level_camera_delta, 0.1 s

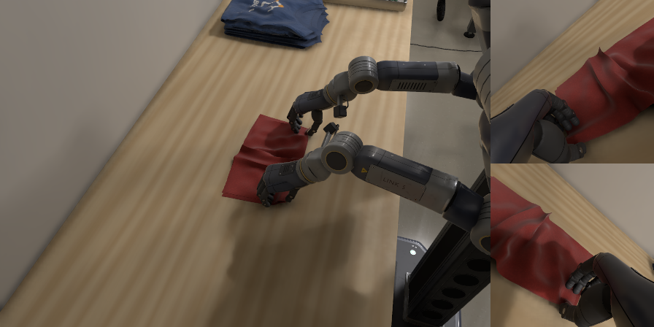R 142 761 772, -4 100 1, -94 -4 33, 22, tips 15 27 125, 21 64 125, 4 64 125, -13 64 122, -27 65 109. L 61 761 549, -4 100 1, 96 4 -27, 26, tips 15 -23 125, 21 -63 125, 4 -64 125, -12 -65 121, -27 -65 109. Base. Camera 778, -2 76 65, 100 3 0

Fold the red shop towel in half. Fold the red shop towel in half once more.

R497503501500500500489t500507499i500495500m500495500r500495500l500495500 L497503501500500500487t500491499i500505500m500505500r500505500l500505500 B500500500
